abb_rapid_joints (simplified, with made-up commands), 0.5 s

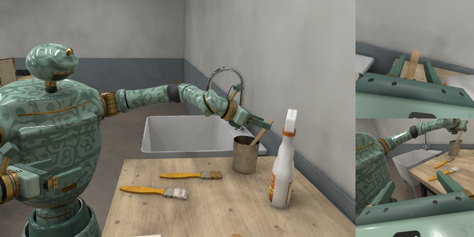R joints 53 48 -24 114 -71 85 -81, 437 -124 1031, -20 97 -16, 98 21 6, 110. L joints 120 45 -100 79 62 -98 -67, 735 452 1078, 63 68 -36, 73 -68 -1, 50. Torso joints 201. Camera 1047 -358 1356, -63 72 -31, 75 66 1
T_ROB_R: MoveAbsJ [53.2,48.1,-23.6,114.0,-71.5,85.0,-80.7], v10, fine, tool0;
T_ROB_R: g_MoveTo 110.0;
T_ROB_L: MoveAbsJ [119.7,45.2,-99.7,78.8,62.1,-98.3,-66.8], v10, fine, tool0;
T_ROB_L: g_MoveTo 50.3;
Set_torso [200.7];

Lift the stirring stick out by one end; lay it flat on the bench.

T_ROB_L: MoveAbsJ [118.9,44.9,-99.8,76.3,60.4,-94.8,-68.7], v30, fine, tool0;
